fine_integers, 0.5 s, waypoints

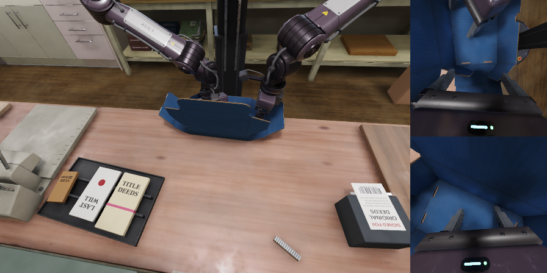R 437 -109 818, 37 11 -92, 28 -96 0, 70. L 437 36 884, -13 -16 -98, -94 35 7, 110. Base. Camera 908 -124 1390, -60 -4 -80, 3 100 -7
43669,-10867,81756,-29956,-4304,-5959,7033,43719,3625,88382,16896,-24106,802,11000,0,0,0

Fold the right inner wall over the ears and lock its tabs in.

43471,-10871,80956,-29952,-4271,-5859,7035,44097,2815,87782,18099,-23636,1632,9870,2,13,-1
